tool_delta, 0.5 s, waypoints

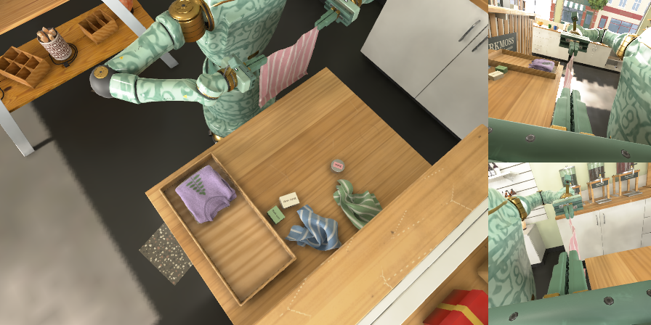R 51 734 611, 78 13 61, 62 0 -79, 2. L 245 735 755, -78 14 -61, -62 0 79, 2. Base. Camera 1011, -1 94 34, 100 1 0

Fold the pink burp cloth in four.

R500500499500500500499 L499501500500500500499 B500500500
